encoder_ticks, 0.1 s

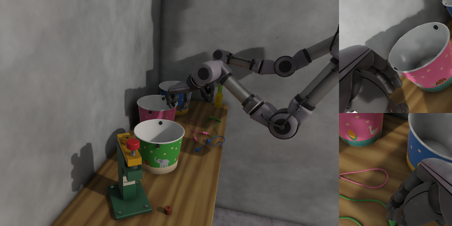R joints 46 -16 50 9 -85 3, 612 -31 117, -47 24 -85, 86 31 -40, 0, tips 13 40 124, 21 49 125, 5 50 125, -11 41 62, -27 38 56. L joints 20 8 102 8 -76 1, 597 314 190, 15 0 -99, -99 1 -15, 26, tips 15 -27 124, 22 -68 125, 5 -67 125, -11 -40 66, -27 -38 59. Torso joints 536. Base. Camera 46 1193 627, 51 -76 -41, -82 -57 4
2575,1864,2615,2150,1083,2077,0,13,40,124,21,49,125,5,50,125,-11,41,62,-27,38,56,2275,2141,3209,2136,1183,2064,26,15,-27,124,22,-68,125,5,-67,125,-11,-40,66,-27,-38,59,536,0,0,2048

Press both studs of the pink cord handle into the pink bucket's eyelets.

2573,1865,2617,2152,1083,2077,0,14,44,123,21,51,125,5,50,125,-11,41,63,-27,38,56,2262,2144,3206,2230,1184,1961,26,15,-27,124,22,-69,125,5,-67,125,-12,-40,65,-27,-38,59,536,0,0,2048
